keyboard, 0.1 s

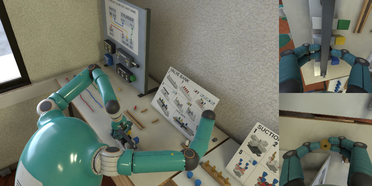R 361 1044 863, -2 100 1, -73 0 -69, 20, tips 0 -21 130, 12 14 131, -12 18 131. L -78 972 880, 20 97 12, 79 -23 57, 25, tips 0 22 128, 12 -20 130, -12 -20 130. Base. Camera 1048, 1 61 79, 100 -1 0

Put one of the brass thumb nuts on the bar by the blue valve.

R> r1 x3 thumb 0 3 -1 index 0 1 0 middle 0 -2 0 L> a6 r6 w14 z2
